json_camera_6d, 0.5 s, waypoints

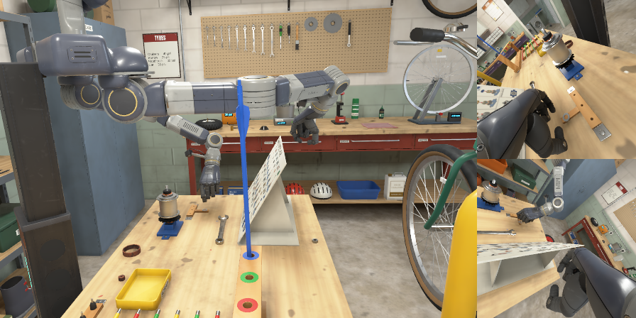R 220 -47 1106, 13 94 33, -58 -20 79, 15, tips 17 26 106, 17 68 107, 6 43 74, -10 40 66, -22 39 59. L -123 163 1309, 3 97 26, 12 -26 96, 17, tips 17 -24 106, 17 -70 107, 6 -43 75, -10 -40 66, -21 -39 60. Base. Camera 1393, -3 -97 -26
{"right": {"position": [0.220, -0.047, 1.106], "rotation": [-0.802, 0.289, -0.522, -0.583, -0.197, 0.788], "gripper": 0.015, "thumb": [0.017, 0.026, 0.106], "index": [0.017, 0.068, 0.107], "middle": [0.006, 0.043, 0.074], "ring": [-0.010, 0.040, 0.066], "little": [-0.022, 0.039, 0.059]}, "left": {"position": [-0.123, 0.163, 1.309], "rotation": [-0.993, -0.006, 0.121, 0.119, -0.258, 0.959], "gripper": 0.017, "thumb": [0.017, -0.024, 0.106], "index": [0.017, -0.070, 0.107], "middle": [0.006, -0.043, 0.075], "ring": [-0.010, -0.040, 0.066], "little": [-0.021, -0.039, 0.060]}, "base": [0.000, 0.000, 0.000]}

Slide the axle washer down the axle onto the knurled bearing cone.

{"right": {"position": [0.220, -0.047, 1.106], "rotation": [-0.802, 0.289, -0.522, -0.583, -0.197, 0.788], "gripper": 0.014, "thumb": [0.017, 0.026, 0.106], "index": [0.017, 0.068, 0.107], "middle": [0.006, 0.043, 0.074], "ring": [-0.010, 0.040, 0.066], "little": [-0.021, 0.039, 0.059]}, "left": {"position": [-0.119, 0.167, 1.312], "rotation": [-0.997, 0.015, 0.075, 0.068, -0.263, 0.962], "gripper": 0.017, "thumb": [0.017, -0.024, 0.106], "index": [0.017, -0.070, 0.107], "middle": [0.006, -0.043, 0.075], "ring": [-0.010, -0.040, 0.067], "little": [-0.021, -0.039, 0.059]}, "base": [0.000, 0.000, 0.000]}
